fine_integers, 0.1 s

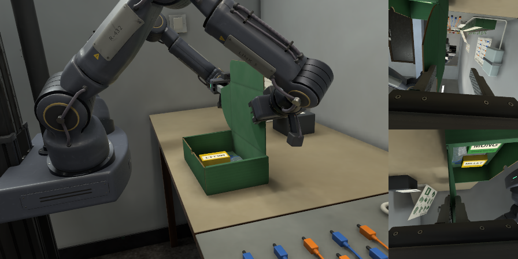R 507 -230 965, -1 87 -50, -100 -1 0, 7. L 549 22 994, -1 -100 -7, 100 -1 0, 65. Base. Camera 178 -904 1173, 22 93 -29, 97 -25 -8
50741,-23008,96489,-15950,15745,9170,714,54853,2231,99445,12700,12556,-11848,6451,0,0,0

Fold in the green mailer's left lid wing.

50829,-22974,96525,-15859,15793,9151,0,52314,430,99378,12753,12551,-11885,6503,-3,-1,-4
